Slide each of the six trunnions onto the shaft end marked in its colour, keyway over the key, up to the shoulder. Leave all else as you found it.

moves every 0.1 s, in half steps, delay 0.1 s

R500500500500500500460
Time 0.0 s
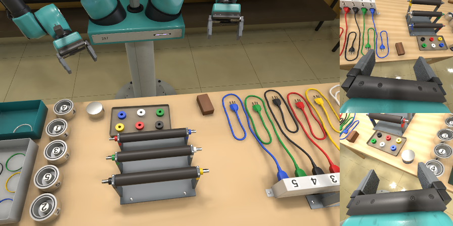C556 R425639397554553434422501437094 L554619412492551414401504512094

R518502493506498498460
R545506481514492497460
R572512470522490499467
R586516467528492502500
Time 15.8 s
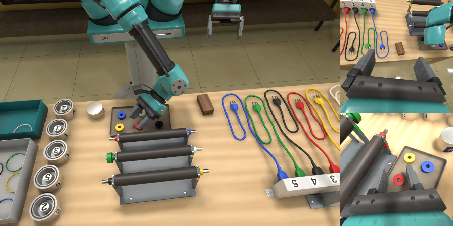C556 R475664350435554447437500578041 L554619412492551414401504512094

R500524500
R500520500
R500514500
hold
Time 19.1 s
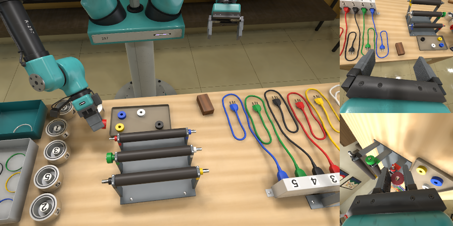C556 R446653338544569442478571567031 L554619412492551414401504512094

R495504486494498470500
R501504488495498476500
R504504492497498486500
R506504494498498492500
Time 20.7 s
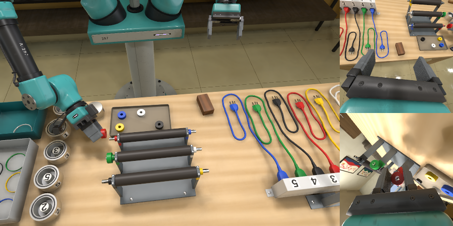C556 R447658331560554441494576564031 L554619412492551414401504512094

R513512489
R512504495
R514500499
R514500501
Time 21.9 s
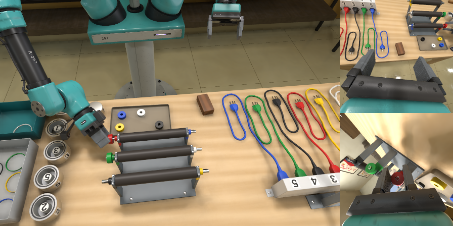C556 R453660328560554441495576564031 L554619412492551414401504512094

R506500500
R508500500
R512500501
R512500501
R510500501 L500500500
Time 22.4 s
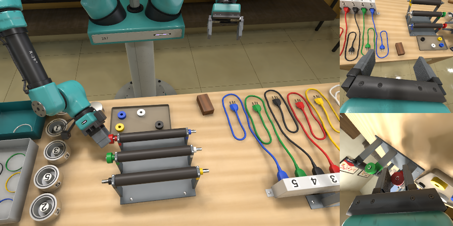C556 R454660328560554441495576564031 L554619412492551414401504512094

hold
R504500500
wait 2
R504500500500498500513
hold
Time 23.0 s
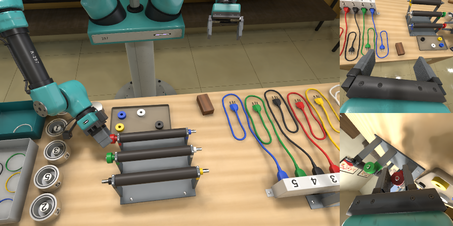C556 R455660328560554441494576564031 L553619412492551414401504512094

hold
hold
R500500500 L500500500
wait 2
R482498503
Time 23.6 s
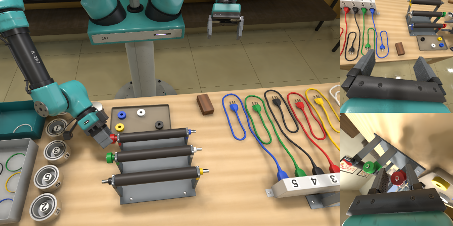C556 R455660328560554441494576564044 L554619412492551414401504512094

R466488506498500500505
R459456508496502500500
R467424512494502500500
R487408519494500504500
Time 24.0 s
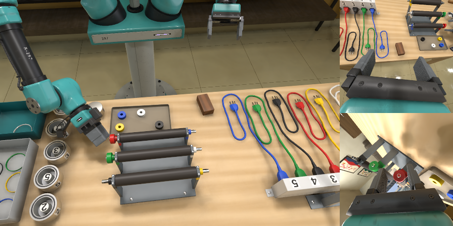C556 R449656329560553440494577563049 L554619412492551414401504512094

R511408523493500510500
R531428524497502522500
R541446522500504532500
R547466521504506536500
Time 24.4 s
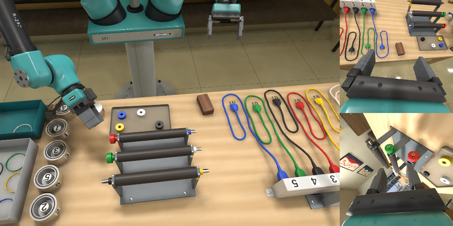C556 R450637334554556437488579560049 L554619412492551414401504512094

R547476519506506536500
R547484521506504536500
R549490521508504537500
R549498519510506537500
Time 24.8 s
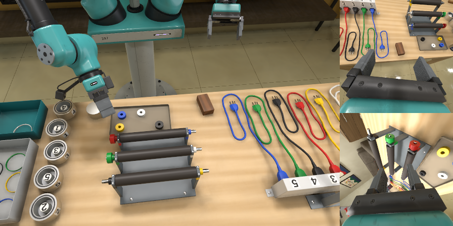C556 R460631338535570437470571563049 L554619412492551415401504512094

R551502519510506537500
R547506517510504535500
R547512517512504535500
R547518517514506535500
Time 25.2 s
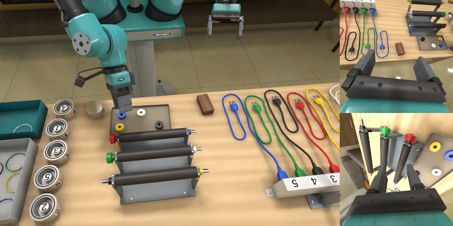C556 R471632342512581442455556569049 L554619412492551415401504512094

R547522517516506535500
R543528517516506533500
R543536517516506533500
R541546517518508531500
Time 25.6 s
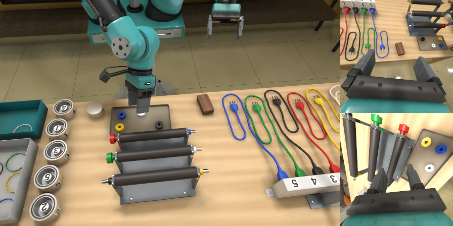C556 R481636346487587452446534577049 L554619412492551415401504512094

R539556516518508531500
R533568514518506527500
R529580512519506521500
R521580509513504513500
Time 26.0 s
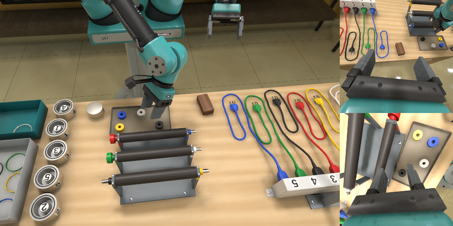C556 R490648350465587466445510583049 L554619412492551415401504512094

R512566505508502506500
R504546502
R502526500
R500510500500500500500
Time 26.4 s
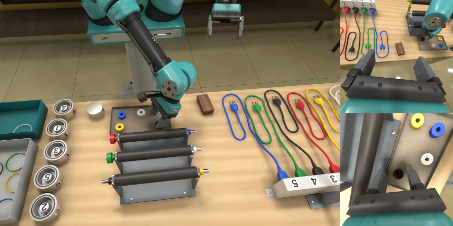C556 R493663351458587473447500585049 L554619412492551415401504512094

hold
hold
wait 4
R502510500500498500488
R502522500500496500500
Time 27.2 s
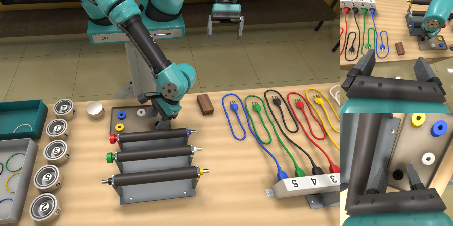C556 R493664351458587473447500585049 L554619412492551414401504512094

R500528500
R500526500
R500520500
R500514500
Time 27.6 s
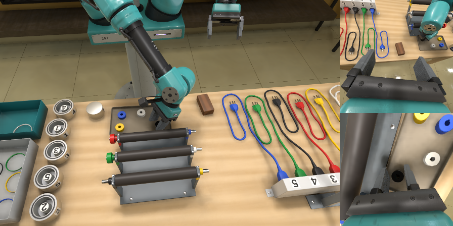C556 R493669351458587473445500584037 L554619412492551414401504512094

hold
hold
R500500500500500500463
hold
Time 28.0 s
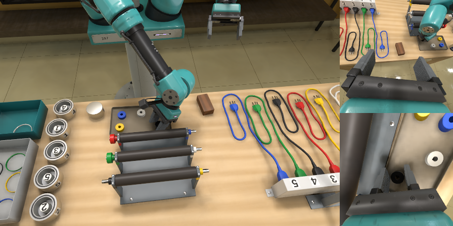C556 R493671351458587473445500584037 L554619412492551414401504512094

hold
hold
hold
hold
R496466496496496496500
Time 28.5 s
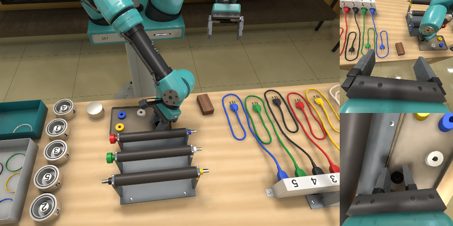C556 R493671351458587473445500584031 L554619412492551414401504512094

R492432492491494489500
R487416485483492481500
R481424479481488475500
R474430472482488471500
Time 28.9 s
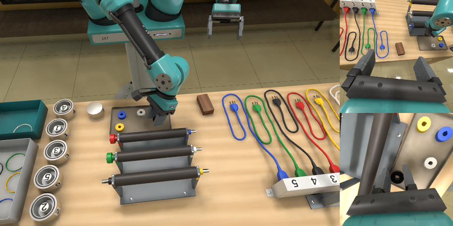C556 R491657349469587462442514580031 L554619412492551414401504512094

R468438470480488469500
R464446468480488469500
R462452466482490467500
R458458463484490467500
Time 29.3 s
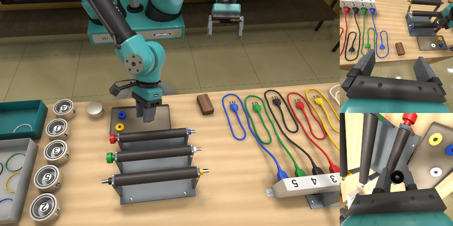C556 R484644342494585448441539571031 L554619412492551414401504512094

R458464461484490467500
R456468459484492467500
R454472459484492467500
R454474457484490467500
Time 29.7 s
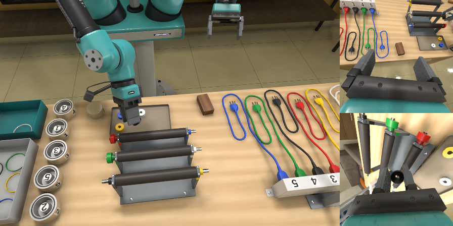C556 R474637333518576438449561561031 L554619412492551414401504512094

R455480455484488467500
R453482453482488467500
R455486453484486467500
R457488453484486467500
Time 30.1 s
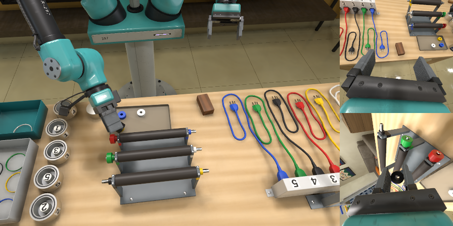C556 R464632324541561432462579548031 L554619412492551414401504512094

R457492451486484467500
R459496449486484469500
R463502450484482471500
R465506452482480473500
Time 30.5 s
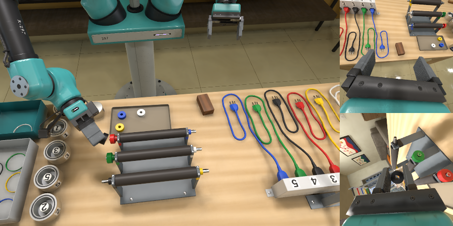C556 R455631313562541433477591535031 L554619412492551414401504512094

R471510452484478473500
R477514453483476475500
R485520455481476479500
R495526456479474481500
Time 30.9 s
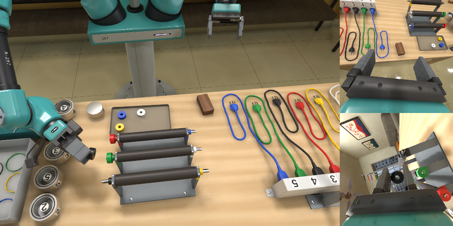C556 R449633302579519442490598519031 L554619412492551414401504512094

R503530458479474483500
R510530467481478489500
R516530473484484493500
R515522481490492495500
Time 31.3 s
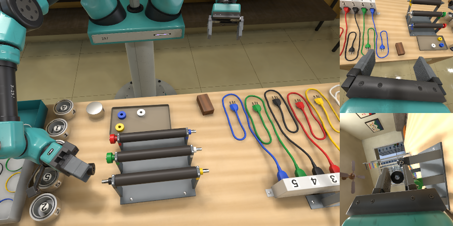C556 R450640294590503457498600504031 L554619412492551415401504512094

R511514489494498498500
R506506494
hold
hold
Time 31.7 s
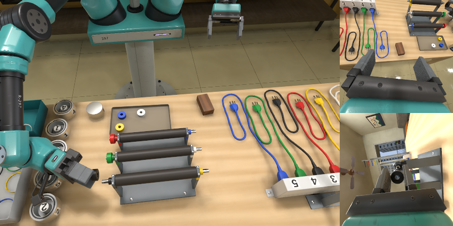C556 R452642292591500459500600500031 L554619412492551414401504512094

hold
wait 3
R500500500490500499500
R500498500478500497500
R500498502472500496500
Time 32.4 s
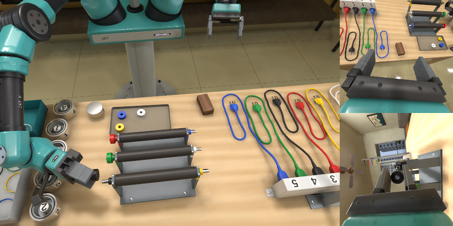C556 R452642292591497459500600495031 L554619412492551414401504512094

R500496502468500496500
R500494504466500496500
R500496506466500496500
R499494510466500496500
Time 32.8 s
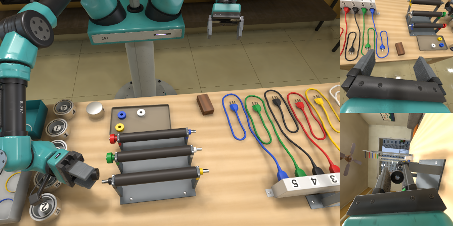C556 R452641293591485461503596471031 L554619412492551414401504512094

R497492514470500496500
R497492520482500499500
R497492524492500500500
R499492518
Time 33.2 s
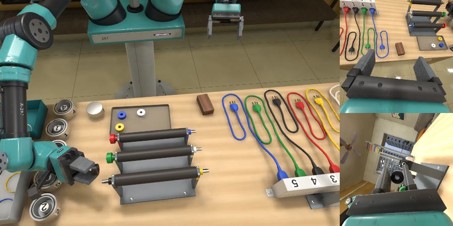C556 R452640296590477464504589454031 L554619412492551414401504512094

R499498510
hold
hold
hold
hold
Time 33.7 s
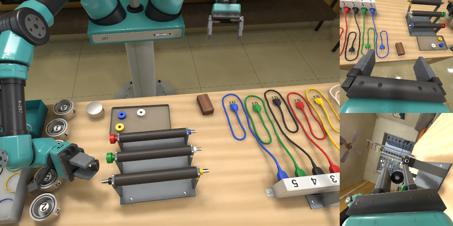C556 R452639298590477464504588453031 L554619412492551414401504512094

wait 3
R500484508499498510500
R501470516499496520500
R510472527498494528500
R522486535500492534500
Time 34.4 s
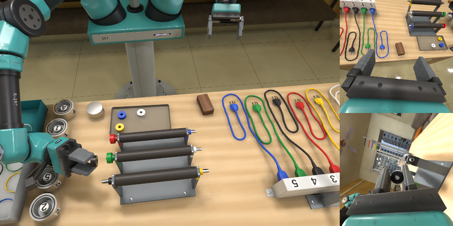C556 R452635301593485466497588453031 L554619412492551415401504512094

R530492542500492536500
R533498546498490536500
R535502548494486534500
R537506548494486534500
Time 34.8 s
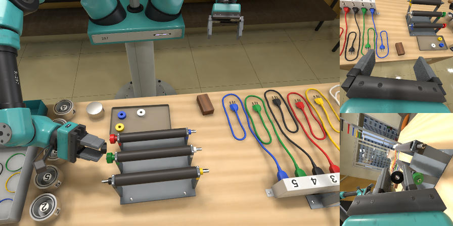C556 R458634310596510472477584450031 L554619412492551414401504512094

R539508550494486534500
R539510550492484534500
R539512548490484531500
R539514548490484529500
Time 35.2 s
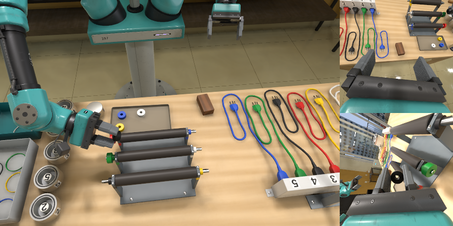C556 R467636321593532482464573442031 L554619412492551414401504512094

R539516550488482529500
R539518548486482529500
R539518548486480529500
R537518548486480527500
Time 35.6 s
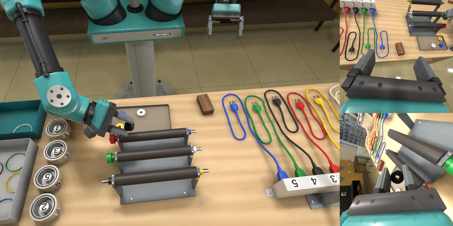C556 R475640332586550489457558431031 L554619412492551415401504512094

R537520546484480527500
R535522544484478525500
R535524544485478523500
R534524542483478523500
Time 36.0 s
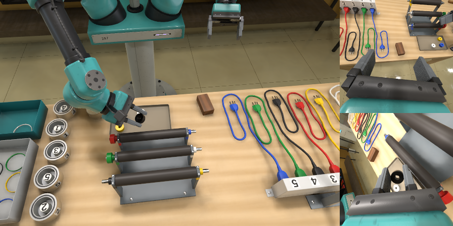C556 R483644342576565496460541418031 L554619412492551415401504512094

R534524540483476523500
R534526540483476521500
R532530540481476519500
R528532536481476519500
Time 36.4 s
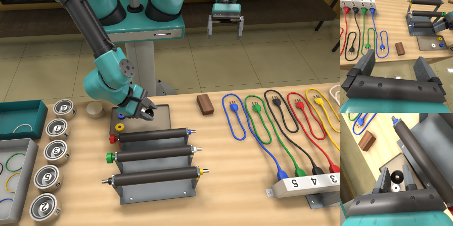C556 R491650351564576499471523407031 L554619412492551414401504512094

R528534534483476519500
R526538532483476517500
R520548527483476517500
R515554519483478515500
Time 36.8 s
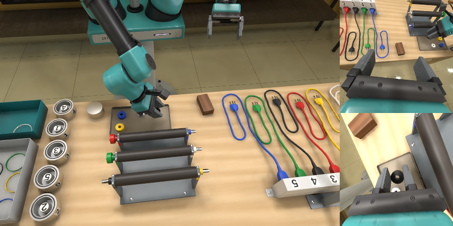C556 R496658358554584499487507401031 L554619412492551415401504512094

R509548511489486509500
R502538504
R498528500
R500522500
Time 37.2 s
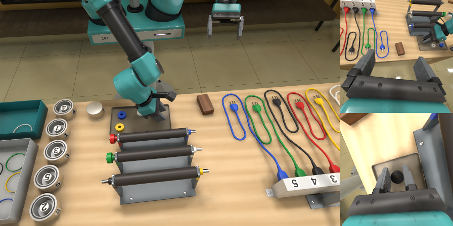C556 R498668360549587497495500400031 L554619412492551415401504512094

R500514500
R500510500500500500510
hold
R500502500
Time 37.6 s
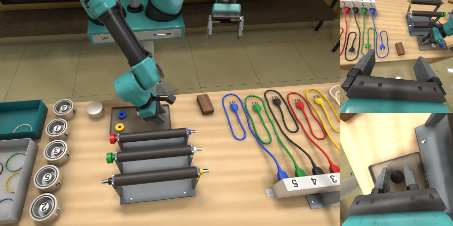C556 R498671360549587497495500400038 L554619412492551414401504512094

hold
R500498500
R500486500
R500474500
R500472500
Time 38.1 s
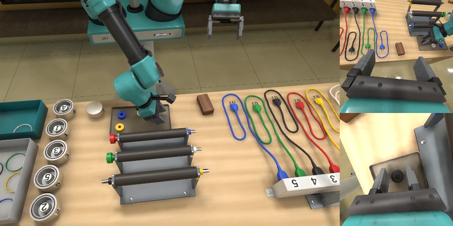C556 R498669360549587497495500400041 L554619412492551414401504512094

R500476500
R500482500
R500490500
hold
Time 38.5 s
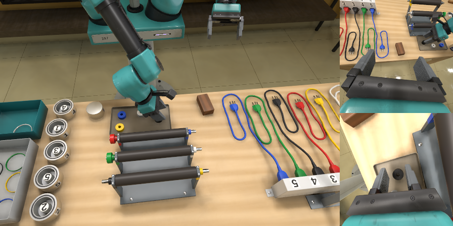C556 R498664360549587497495500400041 L554619412492551414401504512094

hold
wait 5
R500494500500508504508
R498488498500514508500
R498494498502514508500
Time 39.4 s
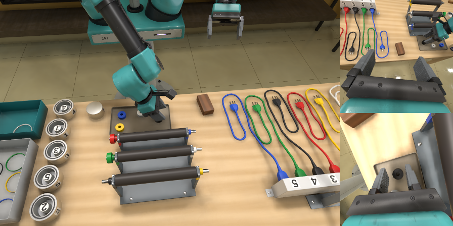C556 R498664360548588496492500400046 L554619412492551415401504512094

R498506498502514508500
R498512502502510506500
R500510502500506504500
hold
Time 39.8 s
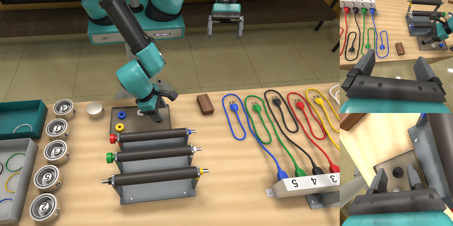C556 R497664360542590493483500401049 L554619412492551414401504512094

hold
R498500498
hold
hold
